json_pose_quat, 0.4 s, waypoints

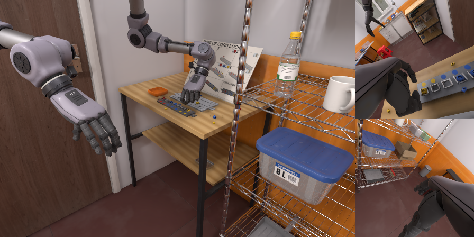R 166 -271 969, 0 0 -100, 100 0 0, 96, tips 15 -12 123, 26 105 124, 5 106 125, -16 106 122, -40 102 103. L 238 281 852, -2 2 -100, 31 95 1, 9, tips 15 -30 109, 22 -63 110, 5 -43 74, -11 -40 66, -27 -38 59. Base. Camera 524 -649 1273, -31 83 -45, 94 34 -1
{"right": {"position": [0.166, -0.271, 0.969], "rotation": [0.000, -0.707, -0.707, 0.000], "gripper": 0.096, "thumb": [0.015, -0.012, 0.123], "index": [0.026, 0.105, 0.124], "middle": [0.005, 0.106, 0.125], "ring": [-0.016, 0.106, 0.122], "little": [-0.040, 0.102, 0.103]}, "left": {"position": [0.238, 0.281, 0.852], "rotation": [0.012, -0.154, -0.988, -0.009], "gripper": 0.009, "thumb": [0.015, -0.030, 0.109], "index": [0.022, -0.063, 0.110], "middle": [0.005, -0.043, 0.074], "ring": [-0.011, -0.040, 0.066], "little": [-0.027, -0.038, 0.059]}, "base": [0.000, 0.000, 0.000]}

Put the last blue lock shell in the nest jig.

{"right": {"position": [0.167, -0.271, 0.969]}, "left": {"position": [0.284, 0.281, 0.861], "rotation": [0.109, 0.049, -0.992, 0.042], "middle": [0.005, -0.043, 0.073]}}
